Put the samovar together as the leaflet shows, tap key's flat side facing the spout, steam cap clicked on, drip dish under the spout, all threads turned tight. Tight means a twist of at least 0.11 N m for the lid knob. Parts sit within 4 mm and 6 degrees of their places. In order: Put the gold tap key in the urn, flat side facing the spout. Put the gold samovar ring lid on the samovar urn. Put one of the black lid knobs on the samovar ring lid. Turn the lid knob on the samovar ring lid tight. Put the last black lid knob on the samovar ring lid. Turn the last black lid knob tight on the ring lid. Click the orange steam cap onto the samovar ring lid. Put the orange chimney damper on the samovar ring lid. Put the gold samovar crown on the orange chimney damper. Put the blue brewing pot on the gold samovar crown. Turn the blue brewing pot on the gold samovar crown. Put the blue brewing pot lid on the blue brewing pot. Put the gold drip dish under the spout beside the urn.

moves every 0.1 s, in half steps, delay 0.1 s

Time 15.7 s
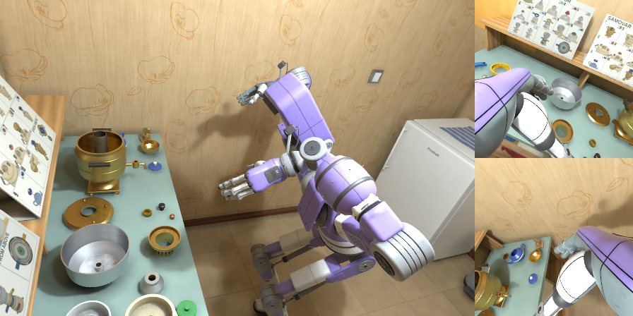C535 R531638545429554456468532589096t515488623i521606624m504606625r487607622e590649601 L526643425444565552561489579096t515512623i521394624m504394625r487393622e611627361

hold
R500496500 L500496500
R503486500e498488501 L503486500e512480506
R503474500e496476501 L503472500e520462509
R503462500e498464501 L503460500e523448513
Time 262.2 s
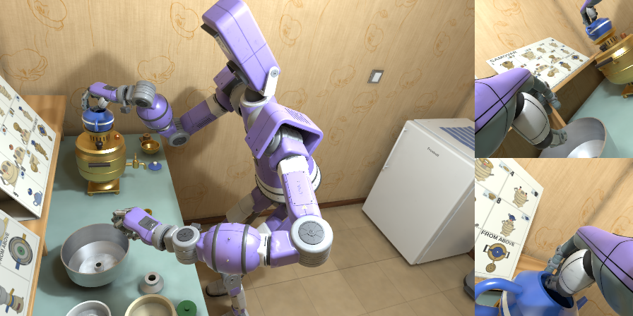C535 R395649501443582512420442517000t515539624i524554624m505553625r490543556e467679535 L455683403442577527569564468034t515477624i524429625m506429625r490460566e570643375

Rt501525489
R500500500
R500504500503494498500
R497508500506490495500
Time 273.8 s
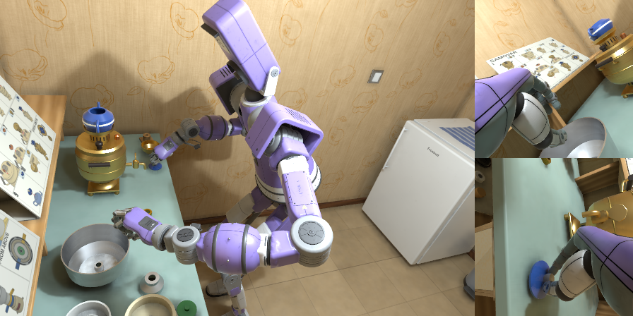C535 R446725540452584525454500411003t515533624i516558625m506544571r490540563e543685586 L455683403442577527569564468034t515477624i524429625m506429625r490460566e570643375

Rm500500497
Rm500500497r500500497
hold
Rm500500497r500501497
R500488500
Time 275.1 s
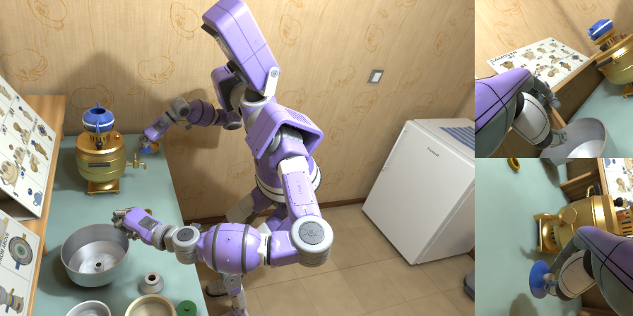C535 R432699538450584522460500408003t515533624i516559625m507544563r490542556e514682593 L455682403442577527569564468034t515477624i524429625m506429625r490460566e570643375

R450398486500492500500
R459394484500494500500e397456503
R467390481500494500500
R474394477497494500500
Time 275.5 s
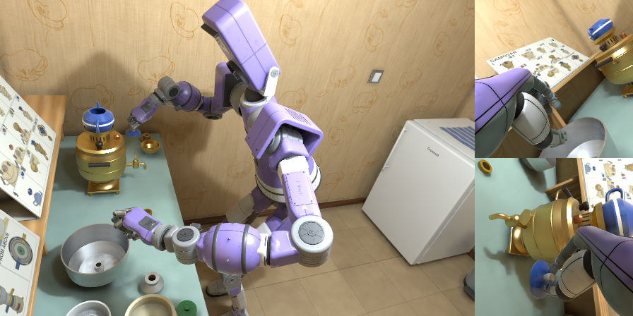C535 R422678535449584519466501406003t515533624i516559625m507544563r490542556e492673595 L455683403442577527569564468034t515477624i524429625m506429625r490460566e570643375

R478390472
R481392464500496500500e406440472
R481394457500496500500e405444455
R480398447498496501500e407446441
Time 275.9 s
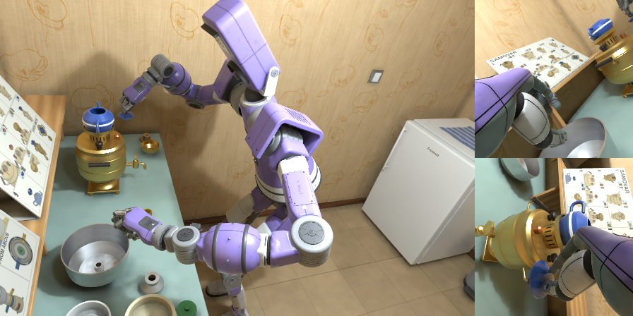C535 R418656529449584518469501405003t515533624i516559625m507544563r490542556e473660589 L455682403442577527569564468034t515477624i524429625m506429625r490460566e570643375

R477404436498494501500e410446429
R473418427498494501500e418450417
R467430417498492501500e431452414
R462452410498490501500e448450432
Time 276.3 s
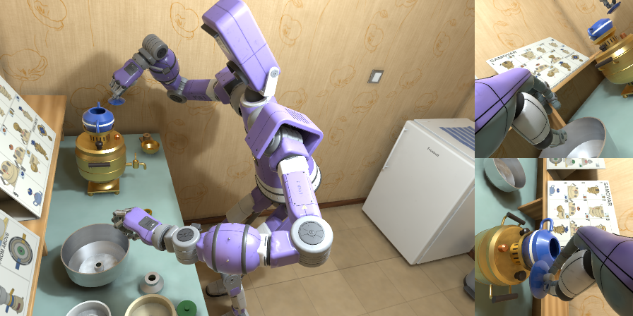C535 R412638515449585515472501404003t515533624i516559625m507544563r490542556e456650573 L455683403442577527569564468034t515477624i524429625m506429625r490460566e570643375

R459480413498488501500e465464443
R467510437498492501500
R483528465
R495530491
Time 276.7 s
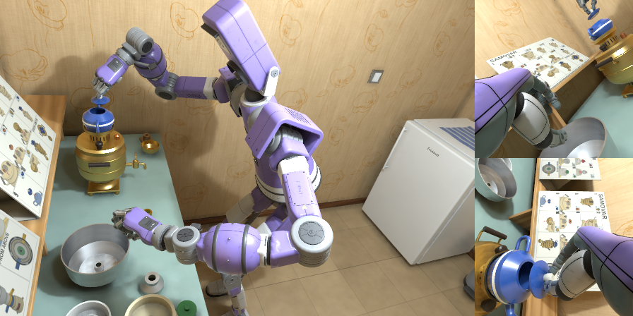C535 R405635499448585512478501402003t515533624i516559625m507544563r490542556e451646565 L455683403442577527569564468034t515477624i524429625m506429625r490460566e570643375

R500516500500498503500
hold
hold
R500502500
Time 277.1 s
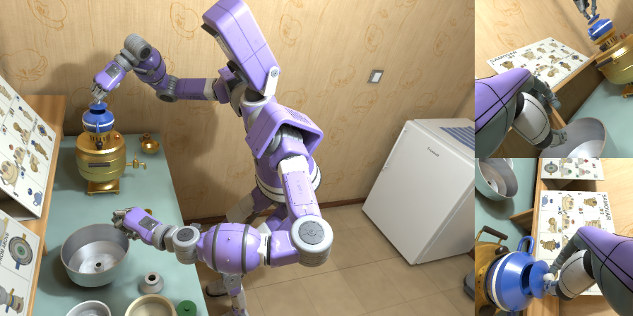C535 R405638499447584512479500402003t515533624i516559625m507544563r490542556e452648566 L455683403442577527569564468034t515477624i524429625m506429625r490460566e570643375

R498504501498500501500
R497508502
R498510501497500502500
R500510500
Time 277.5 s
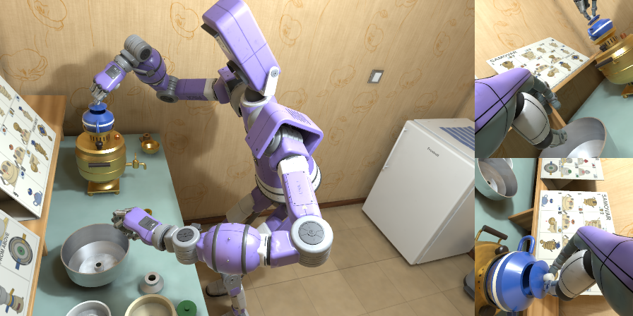C535 R405639499447584511479499402003t515533624i516559625m507544563r490542556e453649567 L455683403442577527569564468034t515477624i524429625m506429625r490460566e570643375

R500510500
R498510501
R498510501
R500510500
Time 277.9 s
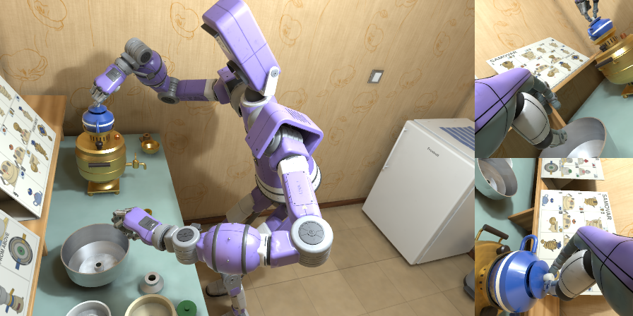C535 R404641499446584510479498402003t515533624i516559625m507544563r490542556e454650567 L455683403442577527569564468034t515477624i524429625m506429625r490460566e570643375

R500510500
R500510500
hold
R500500500
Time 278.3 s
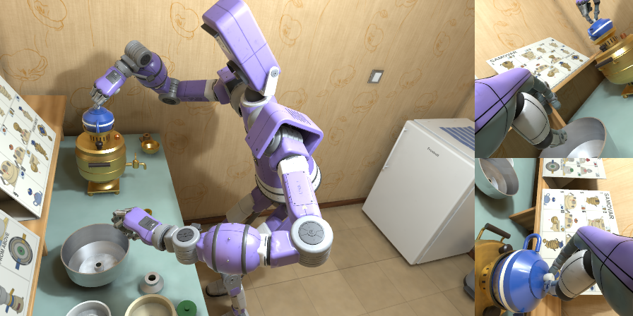C535 R404643499446583510479498402003t515533624i516559625m507544563r490542556e454651568 L455683403442577527569564468034t515477624i524429625m506429625r490460566e570643375

hold
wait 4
Rt502510497i501490497m500501500r500501500
Rt501504499i500496499
Rt500499500i500501500m500499500r500499500
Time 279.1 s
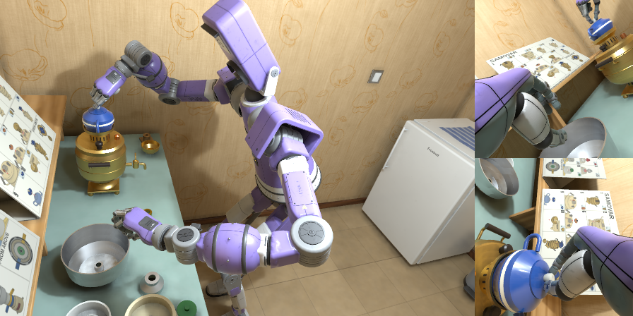C535 R404643499446584510479498402004t515533624i516559625m507545563r490543556e454651568 L455683403442577527569564468034t515477624i524429625m506429625r490460566e570643375

Rm500499500r500499500
Rt500498500i500501500
Rt500498500i500502500
Rt500496500i500504500
Rt500495500i499506500m500498503r500499504
Ri499505500m500499507r500499507
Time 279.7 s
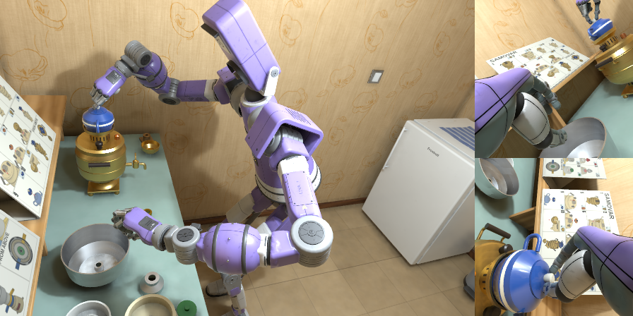C535 R404643499446584510479498402009t515529624i516563625m507544563r490542556e454651568 L455683403442577527569564468034t515477624i524429625m506429625r490460566e570643375

Rr500499508
Rr500499506
Ri500501500m500500502
Rm499500502r500500502
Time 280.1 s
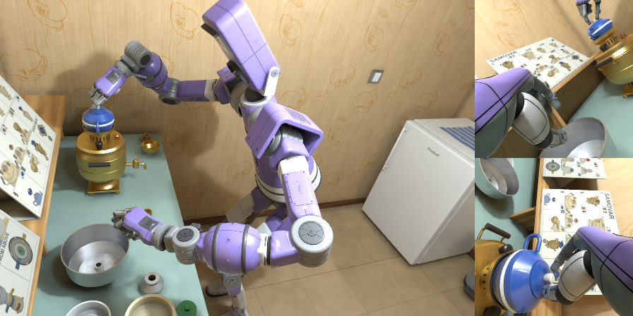C535 R404643499446584510479498402014t515526624i515568625m507543570r490540565e454651568 L455683403442577527569564468034t515477624i524429625m506429625r490460566e570643375

hold
Rm500500502
Rm500500502
R507484499
R515464496m500501502
R519454495500502500500
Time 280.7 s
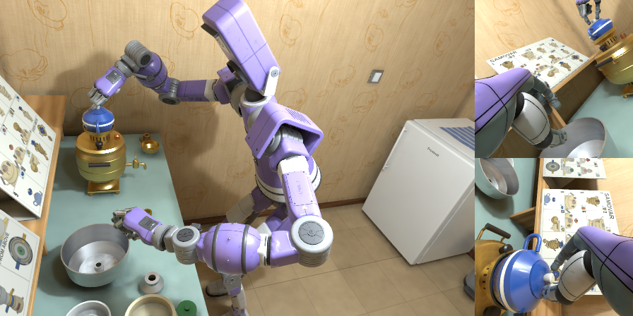C535 R405642499446584510479498402015t515526624i515568626m506542573r490540566e454651568 L455683403442577527569564468034t515477624i524429625m506429625r490460566e570643375

R519462495
R513476497
R504490499
hold
